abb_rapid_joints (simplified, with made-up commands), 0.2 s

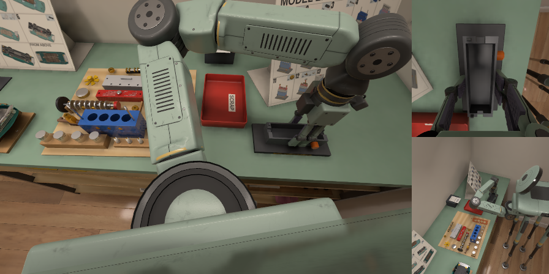R joints -11 106 72 128 67 93 -19, 415 -297 54, 0 -1 -100, -98 20 0, 53. Torso joints 557. Base. Head -8 61. Camera 221 -10 448, 48 -7 -88, -15 -99 0
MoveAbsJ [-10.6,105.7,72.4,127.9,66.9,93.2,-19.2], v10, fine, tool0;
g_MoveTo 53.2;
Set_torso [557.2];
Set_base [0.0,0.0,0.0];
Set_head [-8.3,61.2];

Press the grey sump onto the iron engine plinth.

MoveAbsJ [-10.3,105.9,72.7,127.5,66.8,93.5,-19.1], v10, fine, tool0;
g_MoveTo 68.4;
Set_base [0.0,0.1,0.0];
